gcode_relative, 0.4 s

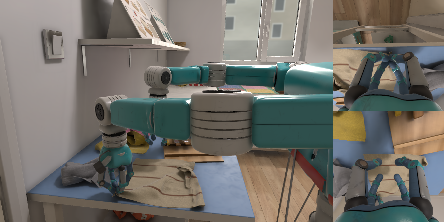R 559 -66 82, 0 0 -100, -71 71 0, 43, tips 0 -28 124, 28 0 124, 0 28 123, -28 0 123. L 620 156 25, 0 0 -100, 71 70 0, 4, tips 0 10 119, 7 0 118, 0 -8 119, -8 0 119. Base. Camera 398 663 371, 17 -95 -24, -98 -18 0

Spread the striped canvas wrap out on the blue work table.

T1 G91 G1 X0.0 Y0.0 Z0.0 A0.0 B0.0 C0.0 S43.1
T2 G91 G1 X3.2 Y7.6 Z0.8 A0.0 B0.6 C0.1 S0.0
